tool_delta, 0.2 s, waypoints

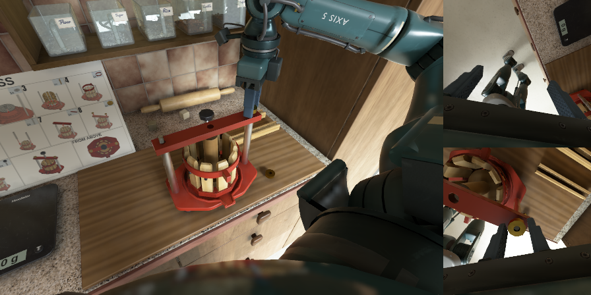R 68 264 401, -1 100 1, 40 -1 92, 35. L -377 166 -54, 0 100 0, 20 0 98, 110. Base. Head -38 45. Camera 1410, 0 70 71, 100 0 0

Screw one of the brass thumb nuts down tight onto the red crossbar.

R500500500500500500498
